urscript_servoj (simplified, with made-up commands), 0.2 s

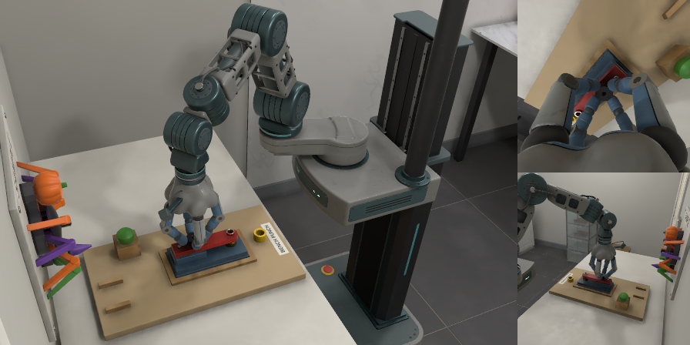R joints 18 -56 22 97 0 61 131, 533 191 95, 0 0 -100, -5 -100 0, 25, tips 0 -22 157, 23 0 156, 0 23 157, -22 0 157. Torso joints 583. Base. Camera 783 1047 939, -34 -72 -60, -92 40 3
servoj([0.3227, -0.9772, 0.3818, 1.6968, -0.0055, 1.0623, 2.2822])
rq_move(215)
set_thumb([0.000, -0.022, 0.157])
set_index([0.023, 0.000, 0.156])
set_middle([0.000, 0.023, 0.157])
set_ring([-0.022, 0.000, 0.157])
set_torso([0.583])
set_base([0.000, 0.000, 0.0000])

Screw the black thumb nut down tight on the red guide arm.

servoj([0.3216, -0.9761, 0.3780, 1.6956, -0.0049, 1.0662, 2.2913])
rq_move(236)
set_thumb([0.000, -0.021, 0.157])
set_index([0.022, 0.000, 0.156])
set_middle([0.000, 0.024, 0.157])
set_ring([-0.021, 0.000, 0.157])
